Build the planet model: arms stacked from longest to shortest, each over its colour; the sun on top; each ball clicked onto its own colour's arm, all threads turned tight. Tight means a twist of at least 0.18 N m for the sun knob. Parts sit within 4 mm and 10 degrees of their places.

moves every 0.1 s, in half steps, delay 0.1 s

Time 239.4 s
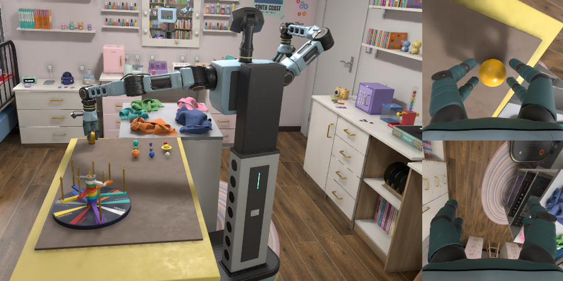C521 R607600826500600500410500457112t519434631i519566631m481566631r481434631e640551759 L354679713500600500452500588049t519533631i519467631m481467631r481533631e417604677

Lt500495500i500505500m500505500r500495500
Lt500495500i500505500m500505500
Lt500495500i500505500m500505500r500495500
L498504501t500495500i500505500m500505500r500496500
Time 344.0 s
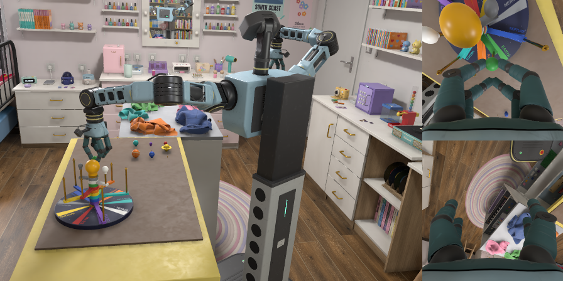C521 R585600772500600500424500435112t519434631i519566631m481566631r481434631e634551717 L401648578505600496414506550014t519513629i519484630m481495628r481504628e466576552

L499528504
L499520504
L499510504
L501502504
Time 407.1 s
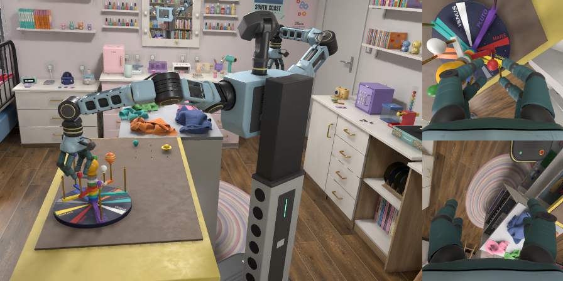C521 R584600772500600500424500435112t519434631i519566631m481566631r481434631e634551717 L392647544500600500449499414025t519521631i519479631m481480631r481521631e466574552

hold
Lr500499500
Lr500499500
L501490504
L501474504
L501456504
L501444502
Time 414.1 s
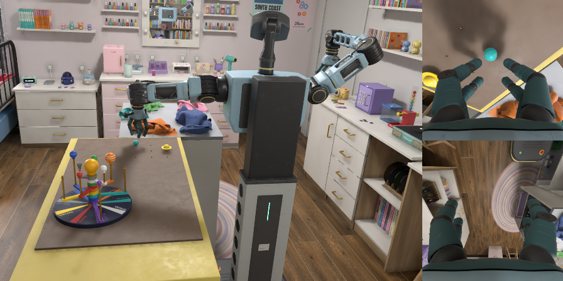C521 R649600741500600500402500482112t519434631i519566631m481566631r481434631e664550667 L412675716500600500424500565034t519525631i519475631m481475631r481525631e427604644

L496504501
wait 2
L498516500
L501528496499502498500
L501540496
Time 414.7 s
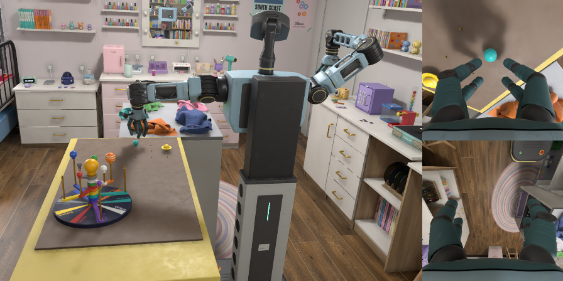C521 R649600741500600500402500482112t519434631i519566631m481566631r481434631e664550667 L412676715500600500424500565034t519525631i519475631m481475631r481525631e427604644

L500546498
L500542500
L498532501
L498520501
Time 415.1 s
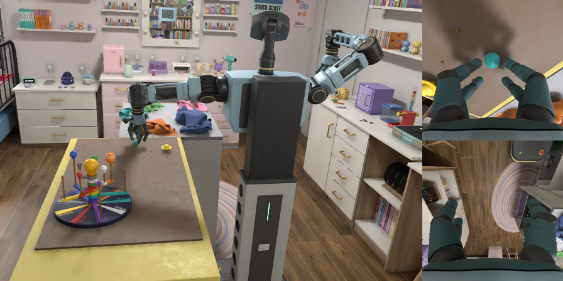C521 R649600741500600500402500482112t519434631i519566631m481566631r481434631e664550667 L413683715501600500425501566034t519525631i519475631m481475631r481525631e428606645

hold
L498506501
hold
hold
hold
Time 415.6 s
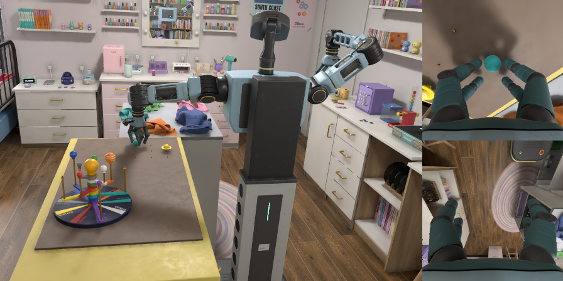C521 R649600741500600500402500482112t519434631i519566631m481566631r481434631e664550667 L413684715501600500425501566034t519525631i519475631m481475631r481525631e428607645

hold
Lt500489500i500512500m500511500r500488500
hold
Lt500489500i500512500m500511500r500488500
Lt500500499i500503498m500500499r500499499
Lt499497498i500508496m500503498r500497498
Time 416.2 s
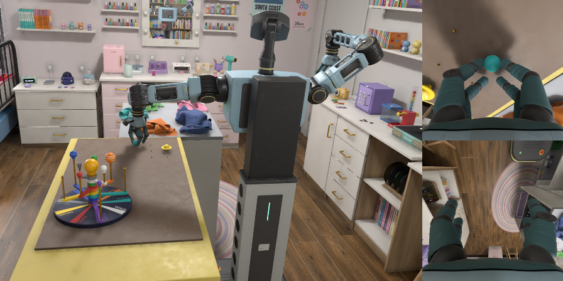C521 R649600741500600500402500482112t519434631i519566631m481566631r481434631e664550667 L413684715500600500425501566022t519519632i519480632m481485631r481514631e428607645

Lt499494497i500512495m500505497r500495497
Li500510496r500495497
Lt500491497i500512496m500506498r500494498
hold
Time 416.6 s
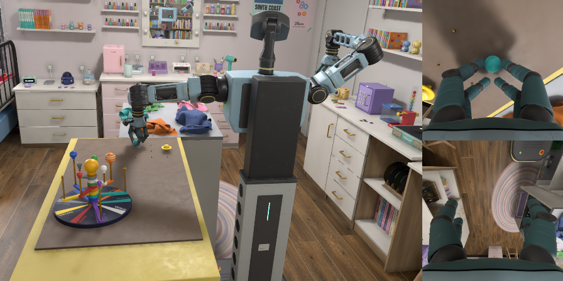C521 R649600741500600500402500482112t519434631i519566631m481566631r481434631e664550667 L413684715501600500425501566021t518519631i519481631m481490628r481510628e428607645

hold
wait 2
L497494503
L497476503
L498446501
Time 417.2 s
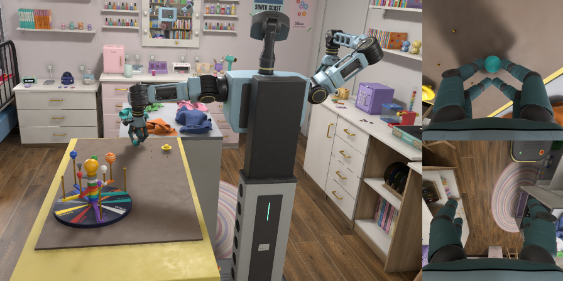C521 R649600741500600500402500482112t519434631i519566631m481566631r481434631e664550667 L413683715501600500425501566021t518519631i519481631m481492628r481507628e428606644

L498416501
L498394501500500500500
L498386501
L496396501
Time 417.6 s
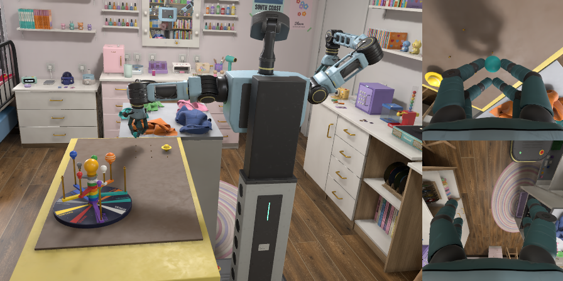C521 R649600741500600500402500482112t519434631i519566631m481566631r481434631e664550667 L413668715500600500425500566021t518519631i519481631m481492628r481507628e427601641

L496420501
L497450503
L497476503i499513496
hold
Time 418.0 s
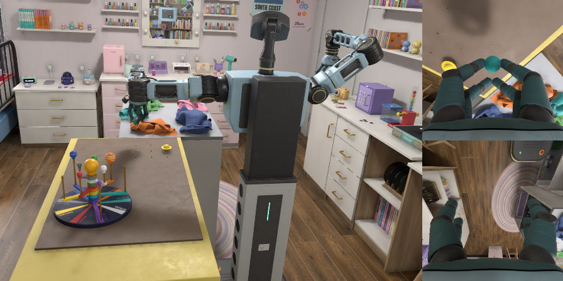C521 R649600741500600500402500482112t519434631i519566631m481566631r481434631e664550667 L413654715500600500425500566021t518519631i519481631m481492627r481507628e427599641

Li499513496
Li499513496
Li499513496
Li498513496 B500500503
Li498513496 B498500512
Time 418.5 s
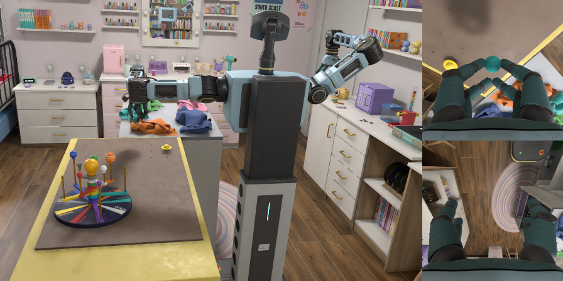C521 R649600741500600500402500481112t519434631i519566631m481566631r481434631e664550668 L413654714500600500425500566021t518519631i519481631m481492627r481507628e427599640

Li498513496 B496501525
Li498513496 B494502537
L496504499i498513496 B492502549
Li498513496 B490502559
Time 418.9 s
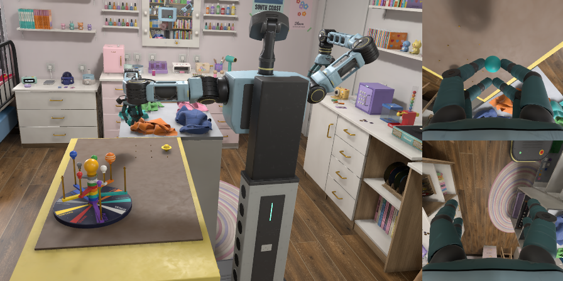C521 R638600748500600500404500471112t519434631i519566631m481566631r481434631e660550676 L405654697500600500418500558021t518519631i519481631m481492627r481507628e427599625

Li498513496 B489502567
Li498513496 B489502571
Li498513496 B488503576
Li498513496 B488503578
